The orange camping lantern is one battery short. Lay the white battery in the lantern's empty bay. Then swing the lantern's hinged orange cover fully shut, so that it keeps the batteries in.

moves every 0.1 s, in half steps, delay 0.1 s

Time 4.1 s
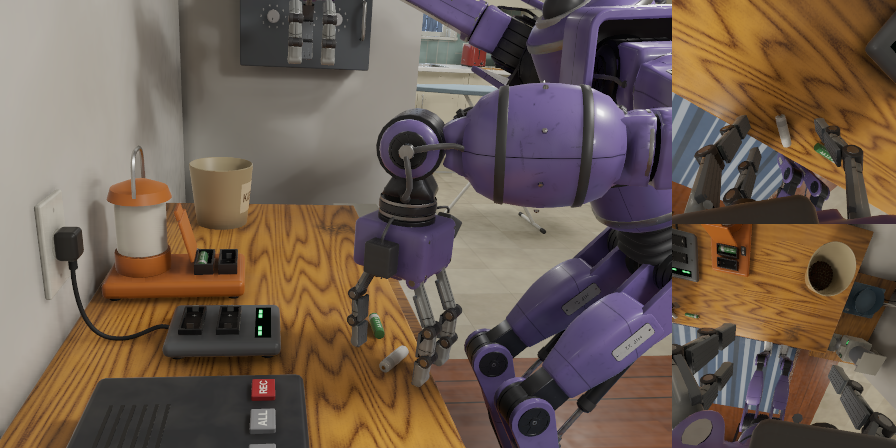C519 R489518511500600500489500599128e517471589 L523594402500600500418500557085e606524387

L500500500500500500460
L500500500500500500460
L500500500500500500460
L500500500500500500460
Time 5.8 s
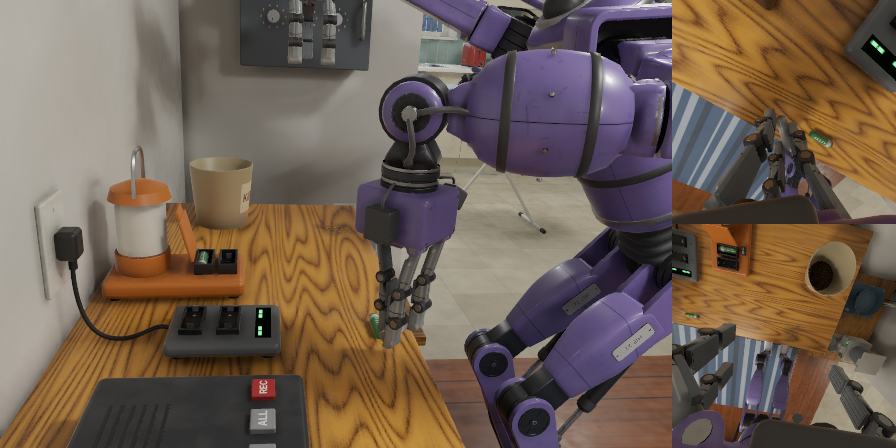C519 R489518511500600500489500599128e517471589 L522580403499600500424499565013e605515387

L492462507499518498500
L497488502
hold
hold
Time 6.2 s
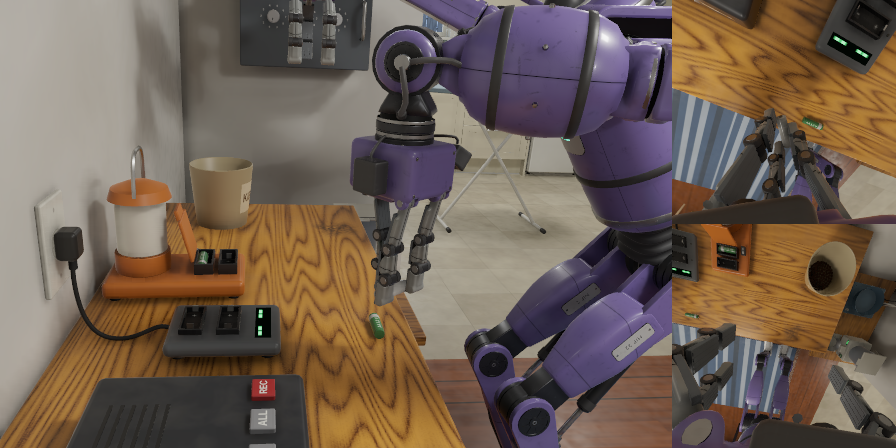C519 R489518511500600500489500599128e517471589 L521573405500600500431500573013e603513387

L500502500
R500496500
R500492500e493510500 L500502500e500498500
R500486500e490512499 Le500496500
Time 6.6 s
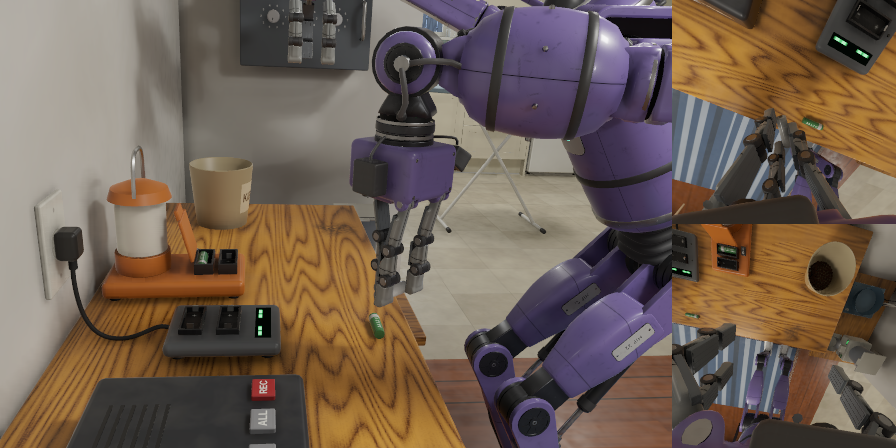C519 R489518511500600500489500599128e517471589 L521573405500600500431500573013e603513387

R500482500e493504497 Le501494502
R500478500e496496498 L500502500e501494502
R500472500e498490497 L500502500e501492502
R500468500e501484497 Le501492502
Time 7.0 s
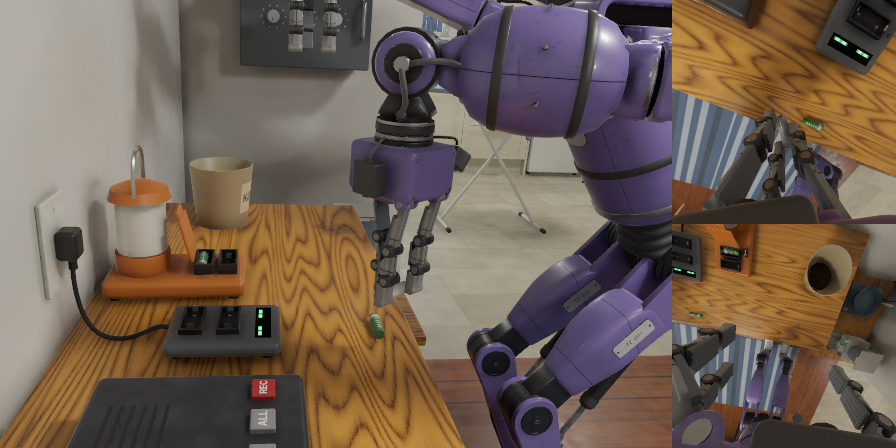C519 R489512511500600500489500599128e516471588 L521573404500600500431500573013e603512387

R501466502e501480497 Le501492502
R500460500e502474496 Le502490503
R500460500501500502500e504470495 Le502488503
R502458499e504472495 Le502490503
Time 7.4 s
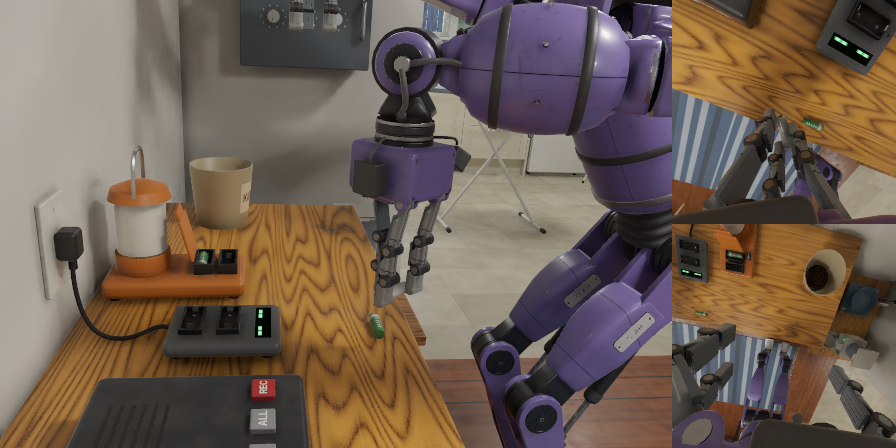C519 R489504511500600500489500599128e516467588 L521573405500600500431500573013e603510387

R500456500e504472495 Le503492505
R500454500e507466496 Le502490508
R500458500e510460497 Le502488508
R500460500e511462496 Le502488508
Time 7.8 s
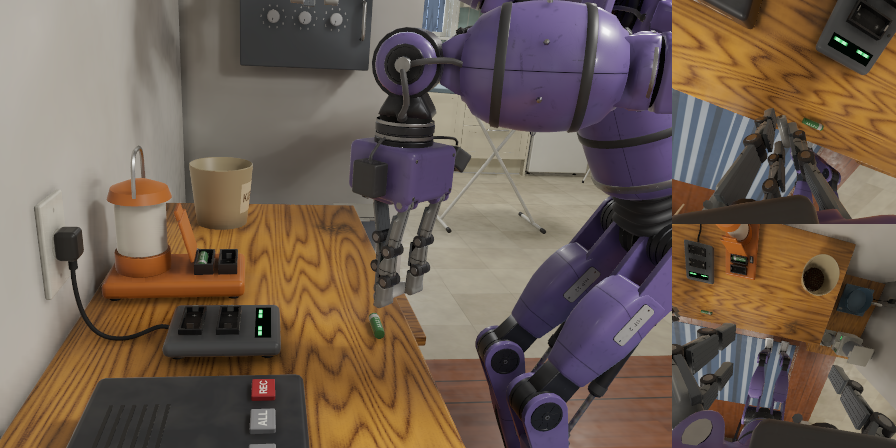C519 R489493511499600500489500599128e518457586 L521573405500600500431500573013e604507389

R500464500e510468497 Le503490510
R502464499e512466497 Le503488512
R500468500e517462497 Le504486514
R500472500e519462496 Le502484515
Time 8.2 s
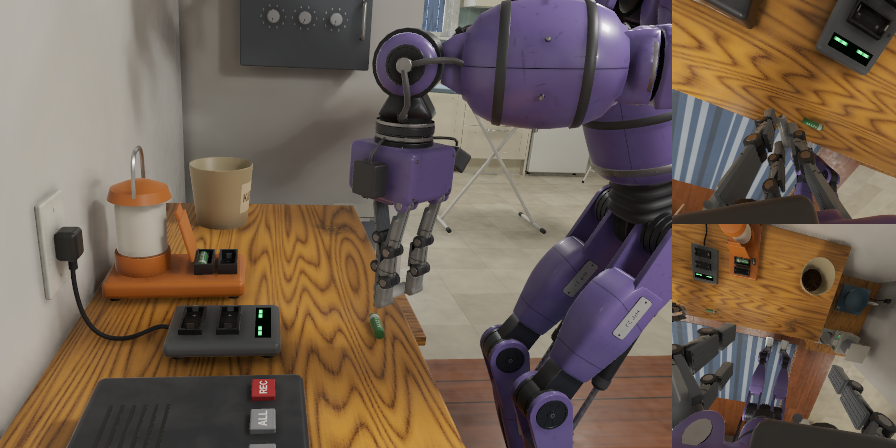C519 R490486511499600500489500599128e520451585 L521573404500600500431500573013e604505391

R500478500e516472495 L501500502e503488512
R498484501e511482496 L500498500e503492510
R497490499e507490496 Le502494508
R497490499e507490496
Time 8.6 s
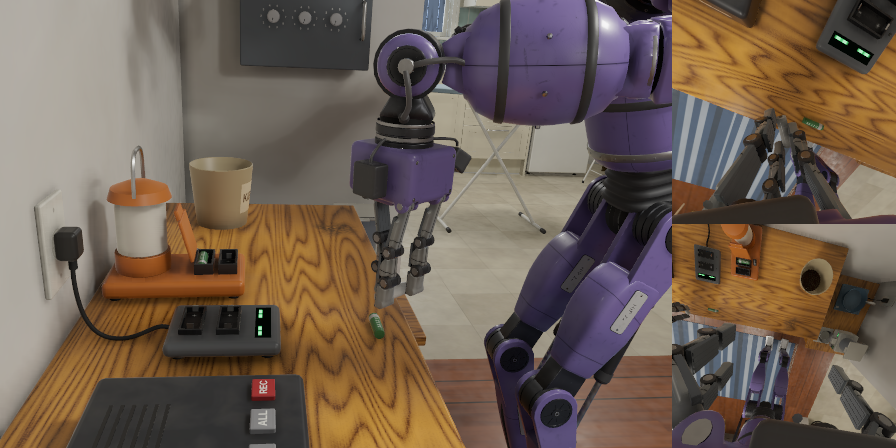C519 R489481511499600500489500599128e524444584 L521573405500600500431500573013e604503394

R500496500499500498500e503502501 L500496500
R500500500 L500496500
hold
hold
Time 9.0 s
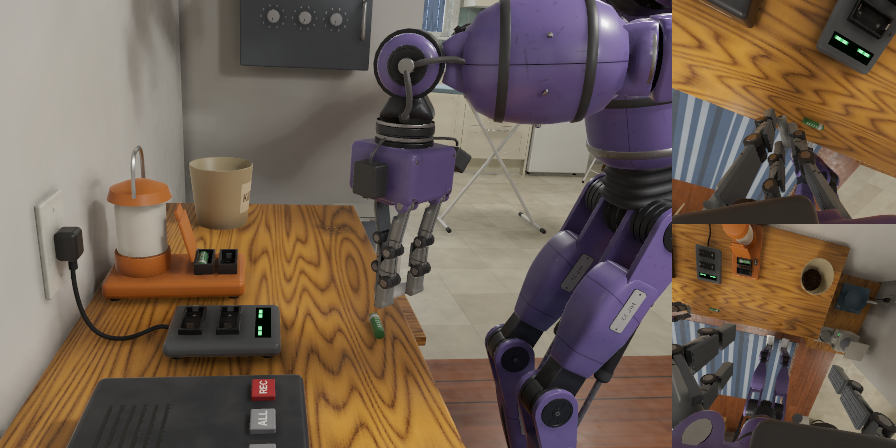C519 R489481511501600500489500599128e524445583 L521573405500600500431500573013e604502395

hold
hold
L491490508
L479482519500504500500
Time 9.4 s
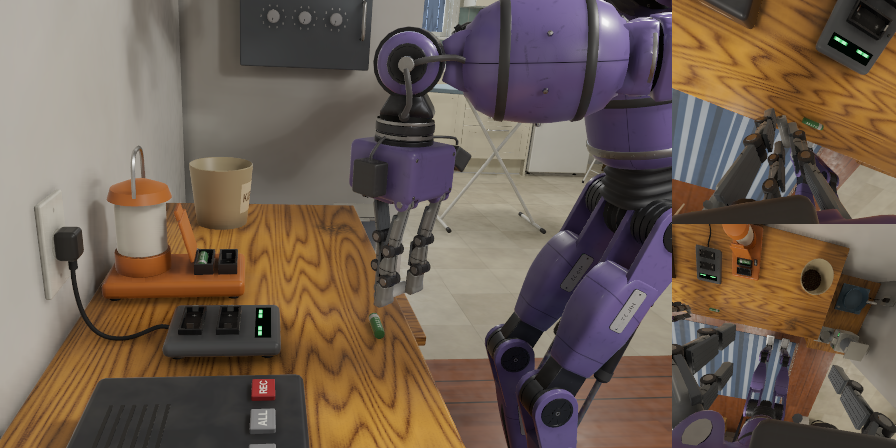C519 R489481511500600500489500599128e524445583 L520572405500600500431500573013e603502395

L460478538500524500500
L444480554501548502500
L435484562500566500500
L433488563498576501500
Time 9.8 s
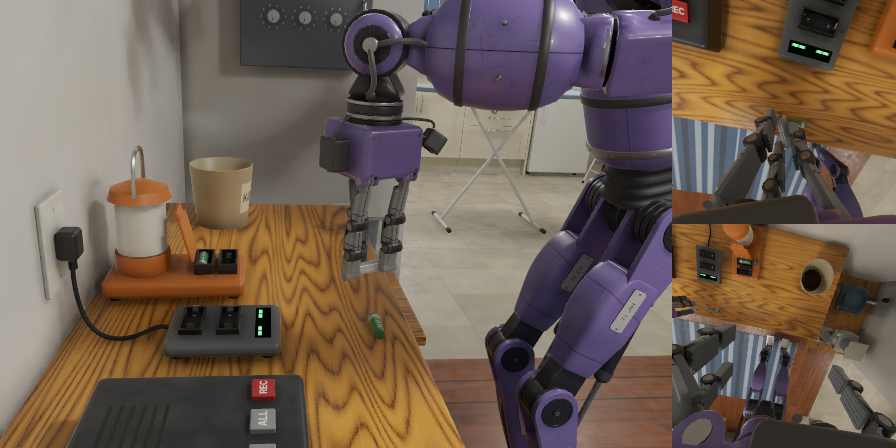C519 R489481511500600500489500599128e524445583 L509568416500600501458500591013e591504400

L434490560499580503500
L439494557501582502500
L441496554499582503500
L441496554499582503500
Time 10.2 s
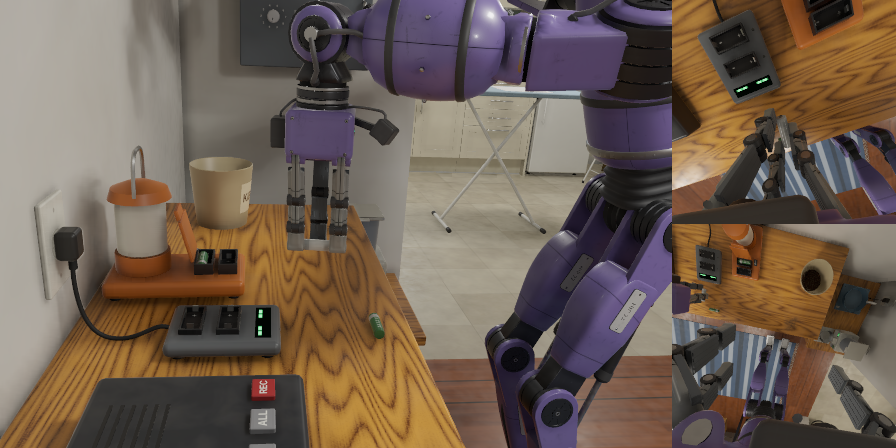C519 R489481511500600500489500599128e524445583 L495567428500600500520500598013e577505408

L441498554498582501500
L439500555498580501500
L438504556499580503500
L435506555501582502500
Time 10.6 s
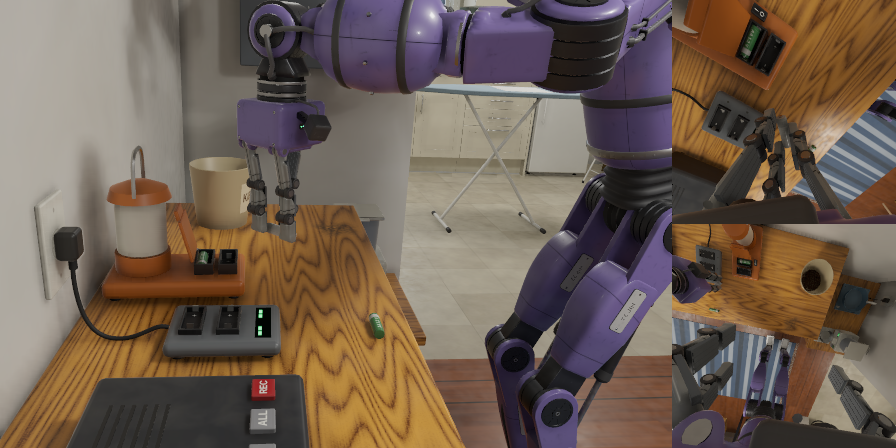C519 R489481511500600500489500599128e524445583 L483567439500600500568500573013e566504416

L433514556501578502500
L433522556499570503500
L444532547498552504500
L458538532498534504500
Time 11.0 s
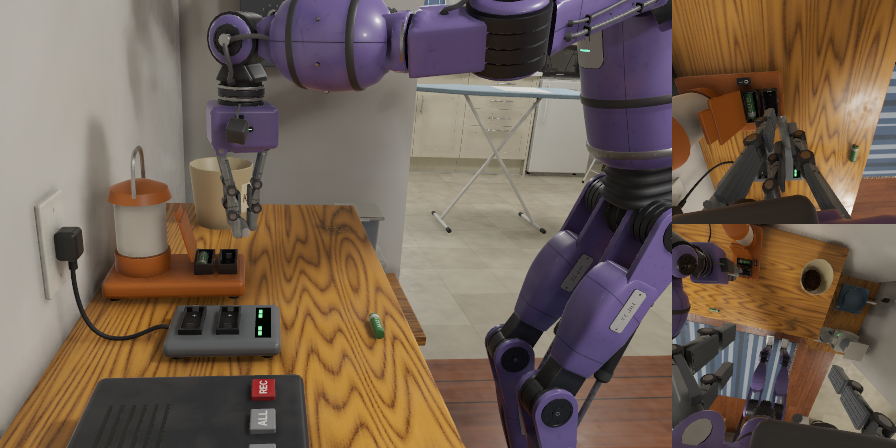C519 R489481511500600500489500599128e524445583 L467572452500600500598500522013e549503435

L477536516499516503500
L491530505
L497516499
hold
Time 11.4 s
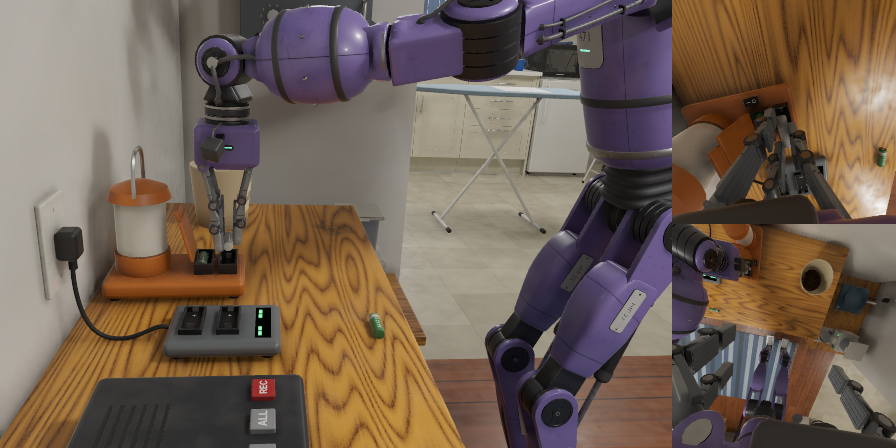C519 R489481511500600500489500599128e524445583 L464579454499600500599500515013e546504441

L500500500500500500500
L500500500
hold
hold
hold
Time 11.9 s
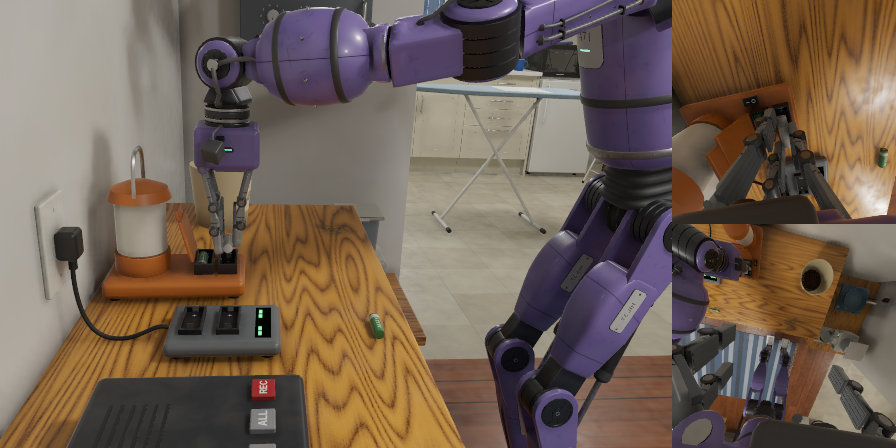C519 R489481511500600500489500599128e524445583 L464579454499600500599501515013e546504442

L500506500
L500512500
L500516500
L499514498499502498500
L501512497
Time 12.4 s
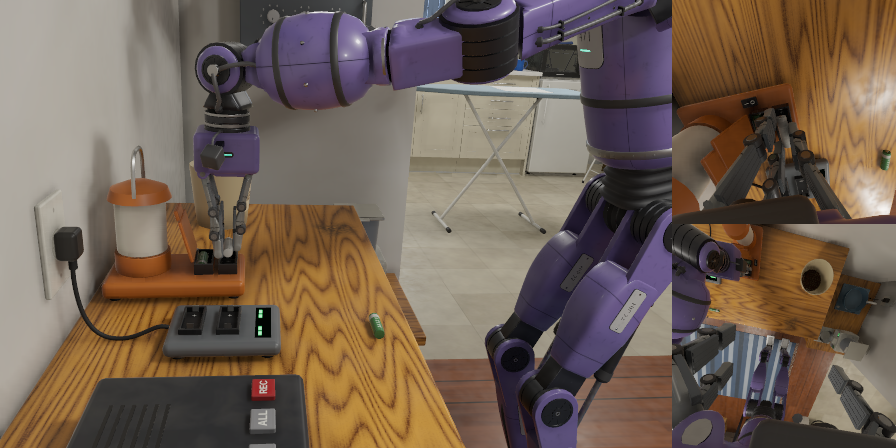C519 R489481511500600500489500599128e524445583 L464581454500600500599500515013e546505444

L500508500500500500510
L500506500500500500509
hold
hold
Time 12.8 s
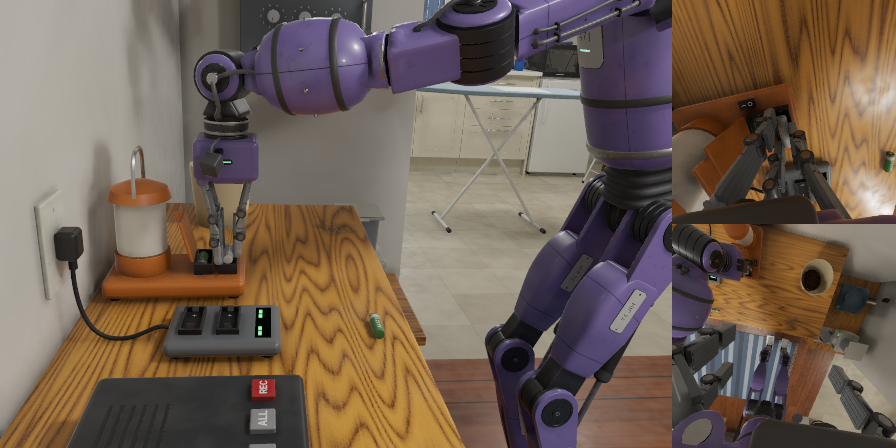C519 R489481511500600500489500599128e524445583 L464583453500600500599500514013e546505445

hold
hold
hold
hold
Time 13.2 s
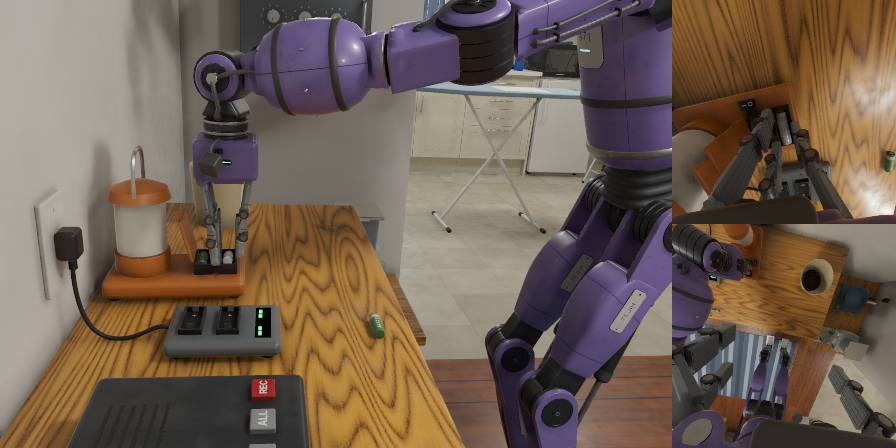C519 R489481511500600500489500599128e524445583 L463583454500600500599500514022e546505445

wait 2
L500488500
L501478497500500500478
L503480489
L503490482
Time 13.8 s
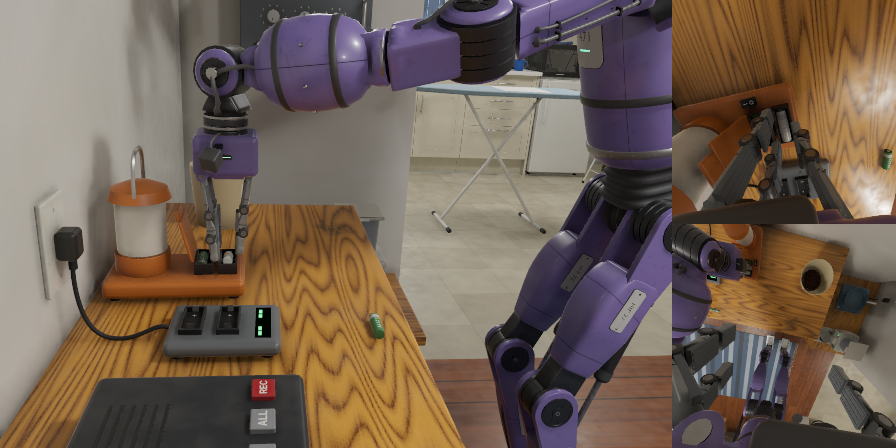C519 R489481511500600500489500599128e524445583 L463581453500600500599500514022e546505443

L501498483
L500502488
L500510496
L500516500
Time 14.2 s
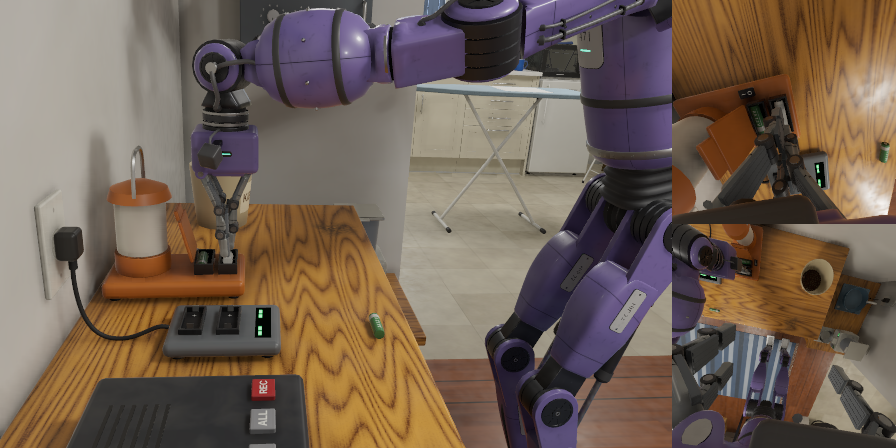C519 R489481511500600500489500599128e524445583 L464580450500600500599500514000e546504442

L500520500
L500518500
L500516500
L502514499
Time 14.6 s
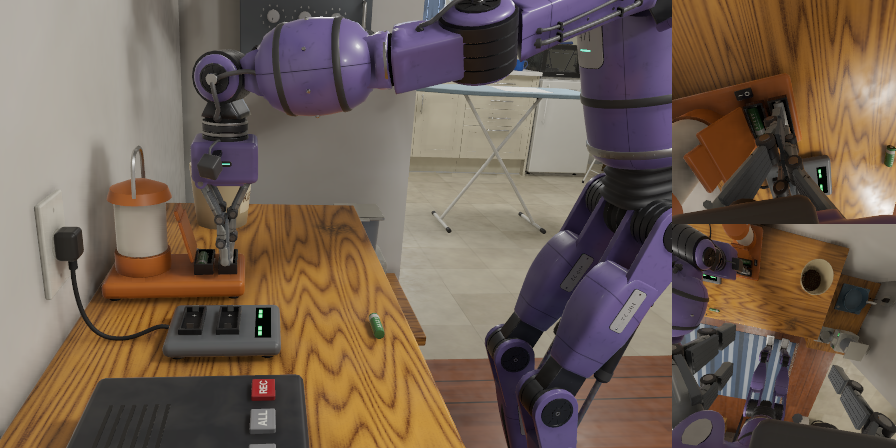C519 R489481511500600500489500599128e524445583 L464583450500600500599500514000e546505443

L500510500
L500506500
hold
hold
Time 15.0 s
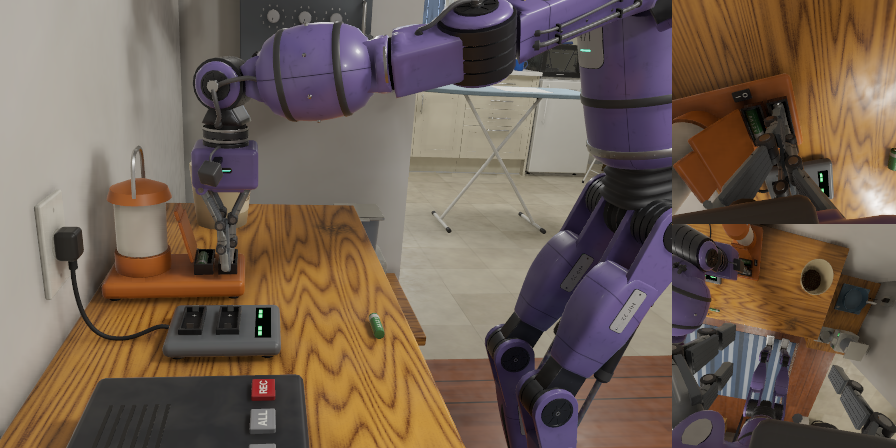C519 R489481511500600500489500599128e524445583 L464585450500600500599500514000e546506444

hold
hold
L500490500
L499474498501500502500
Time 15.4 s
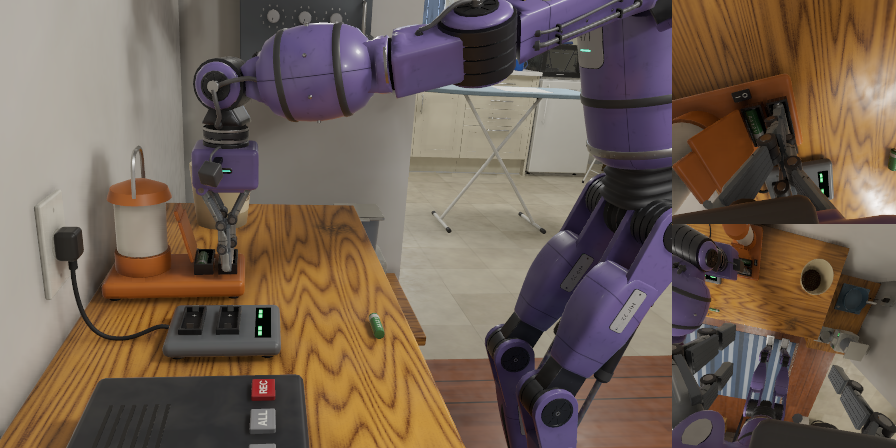C519 R489481511500600500489500599128e524445583 L464585450500600500599500514000e546506444

L496456489501500509500e516482456
L492450475498500515500
R502500499 L482450457497500523500
L470458446497500527500
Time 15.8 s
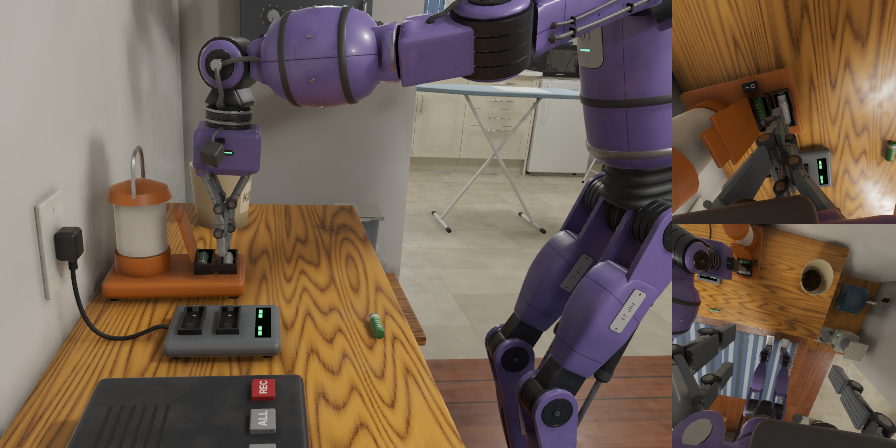C519 R489480511500600500489500599128e524444583 L463577447494600499599507514000e550503436

L456468442498500532500
L453478451498500532500
L455490467496500528500
L458500481496500525500
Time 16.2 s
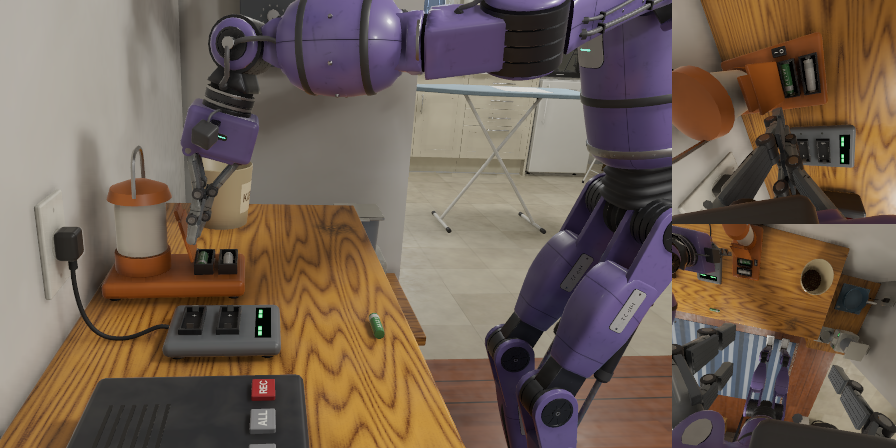C519 R489481511500600500489500599128e524445583 L455570435472596496595528514000e555502426

L467508496497500518500
L476512507499500510500
L485512514499500505500
L495512512
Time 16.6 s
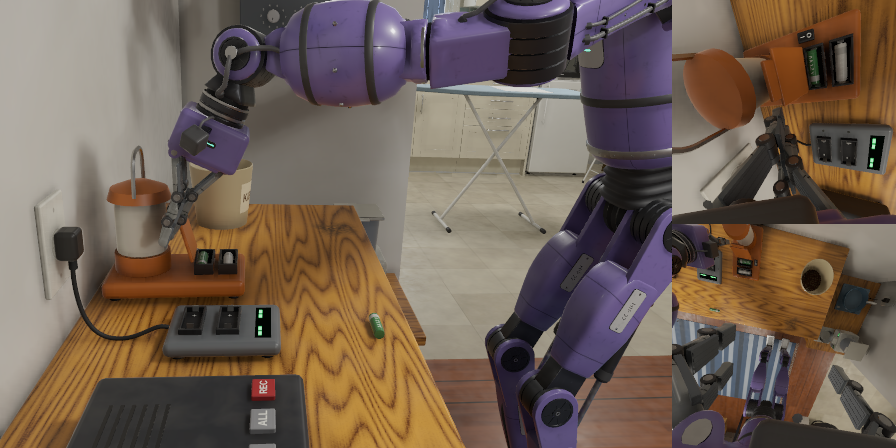C519 R489481511500600500489500599128e524445583 L447571434459591494590541513000e555504428

L504508511
L511504507
L516500504
L525500504
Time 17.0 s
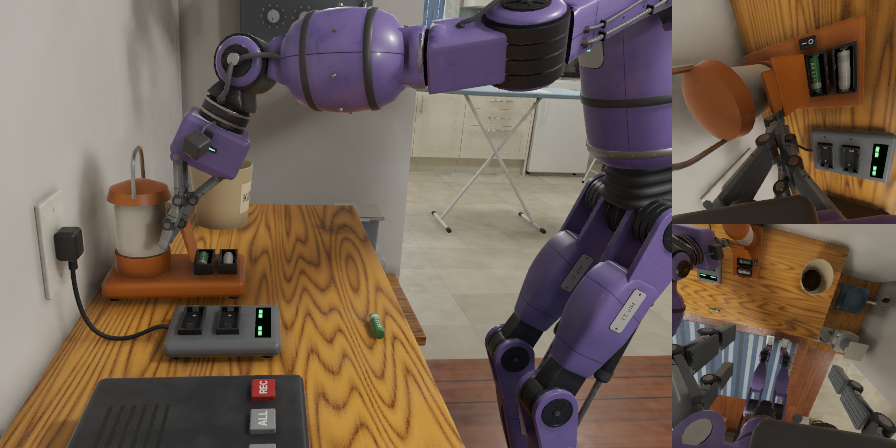C519 R489481511500600500489500599128e524445583 L448572436458591494590542513000e557505426

L533498504
L538498505
L540502504502500499500
L540506504
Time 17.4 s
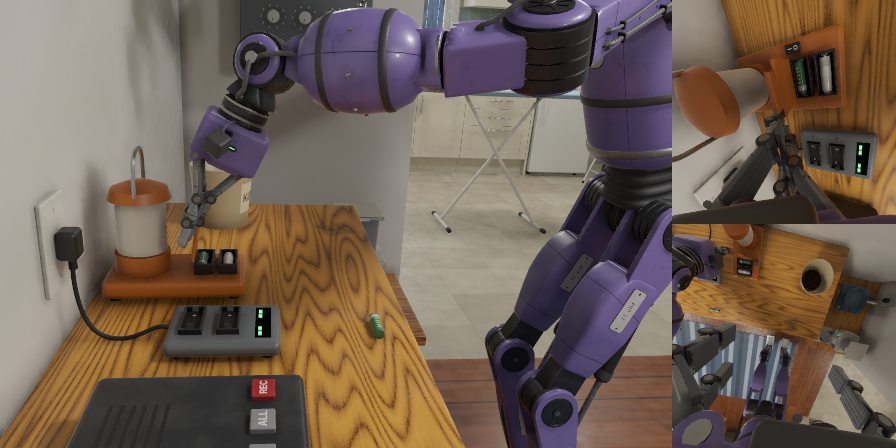C519 R489481511500600500489500599128e524445583 L455571437458591494590543513000e564506419

L538514505
L537520508e523504480
L532524511
L525526511
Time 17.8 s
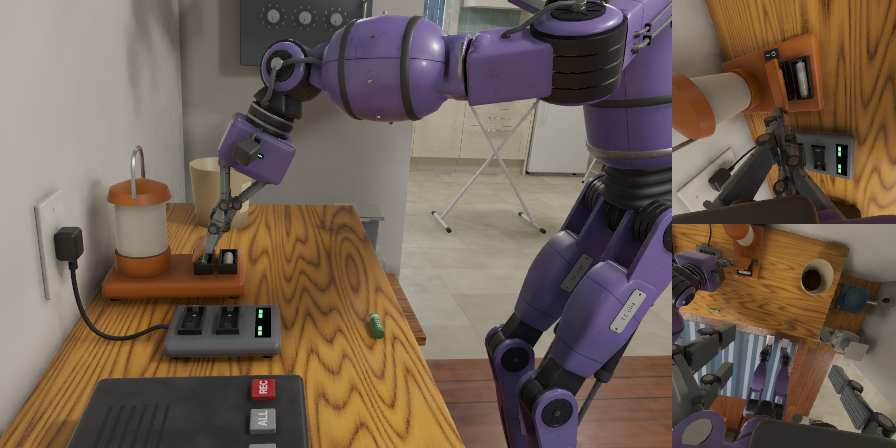C519 R489481511500600500489500599128e524445583 L464575439458591494590542513000e569508415

L518526508
L516526507
L510522506
L507520503
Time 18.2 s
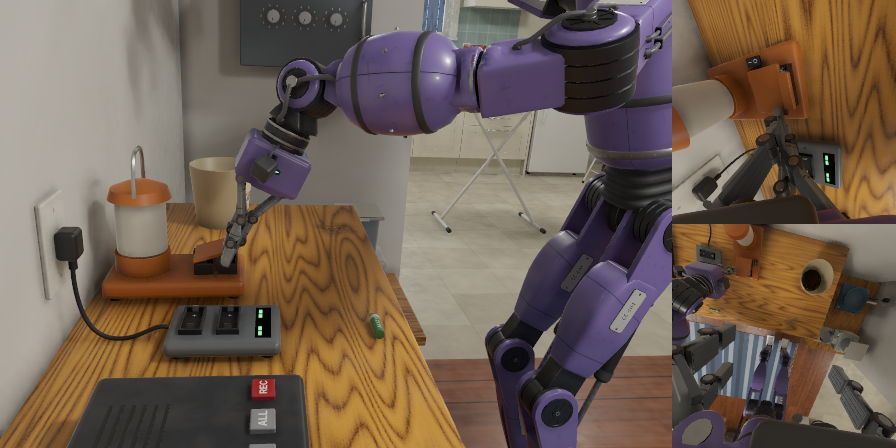C519 R489481511500600500489500599128e524445583 L468580440458591494590542513000e571510415

L503514501
L502510499
L502506499
hold
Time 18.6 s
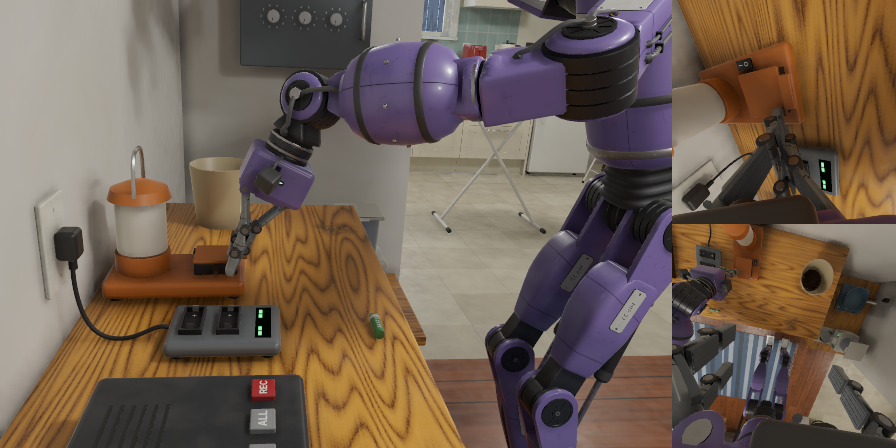C519 R489481511500600500489500599128e524445583 L468583441458591494590542513000e572511415

hold
hold
hold
L502492499
L502476499499500498540
